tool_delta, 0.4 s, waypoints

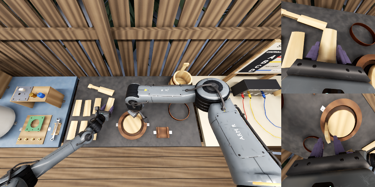R -25 732 186, 1 100 4, -66 4 -75, 36. L -255 852 259, 17 58 79, 98 -3 -19, 55. Base. Head 0 66. Camera 1714, 0 91 41, 100 0 0

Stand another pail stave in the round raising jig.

R469537478463491521500 L510508441455521517490 B500500500
